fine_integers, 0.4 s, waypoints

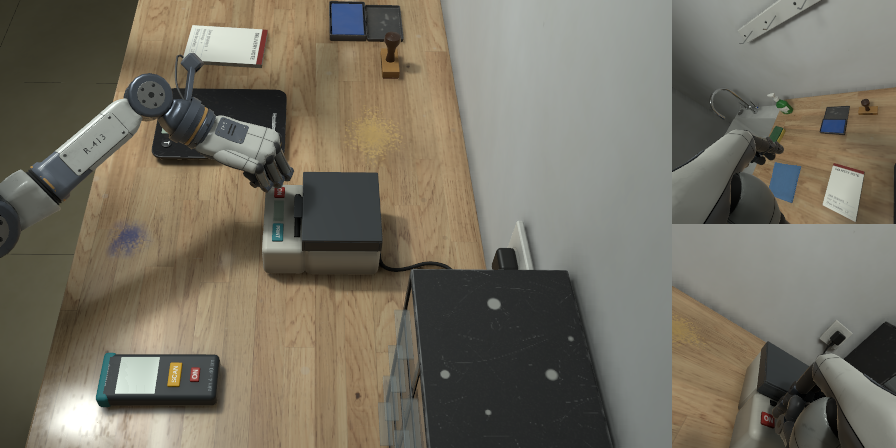R 392 -432 997, 20 -28 -94, 51 -79 35, 0, tips 21 44 81, 18 47 124, 6 44 75, -10 40 66, -22 39 60. L 523 -54 1311, 0 0 -100, -100 0 0, 96, tips 15 12 123, 21 -106 124, 4 -106 125, -13 -107 122, -28 -104 102. Camera -83 -981 1814, 46 42 -78, 70 -72 3
39193,-43183,99699,26874,7949,1636,0,2142,4367,8066,1751,4713,12433,635,4359,7454,-1025,4024,6623,-2214,3858,6001,52343,-5423,131134,22225,-22204,-2,9600,1502,1197,12309,2111,-10564,12424,399,-10617,12530,-1256,-10692,12154,-2815,-10435,10223

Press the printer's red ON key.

39193,-43178,97971,26799,7964,1688,0,2140,4446,8122,1729,4916,12530,633,4359,7445,-1025,4027,6615,-2207,3858,5993,52342,-5433,131114,22223,-22198,-1,9600,1502,1197,12309,2111,-10564,12424,399,-10618,12530,-1256,-10692,12154,-2815,-10435,10223
